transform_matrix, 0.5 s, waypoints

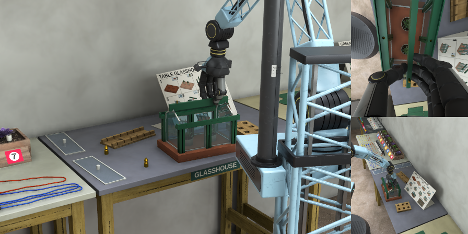R 608 213 206, 10 4 -99, 94 32 11, 5, tips 0 -15 175, 30 14 178, 0 13 178, -30 13 177. Base. Camera -1418 648 792, 94 -13 -31, -14 -99 -1
matrix: -0.324 0.940 0.102 0.608 0.946 0.322 0.041 0.213 0.006 0.110 -0.994 0.206; gripper: 0.005; thumb: 0.000 -0.015 0.175; index: 0.030 0.014 0.178; middle: 0.000 0.013 0.178; ring: -0.030 0.013 0.177
base: 0.000 0.000 0.000

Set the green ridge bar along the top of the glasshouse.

matrix: -0.324 0.940 0.110 0.606 0.946 0.321 0.048 0.213 0.010 0.119 -0.993 0.202; gripper: 0.000; thumb: 0.000 0.017 0.157; index: 0.030 -0.005 0.170; middle: 0.000 -0.006 0.170; ring: -0.030 -0.004 0.170
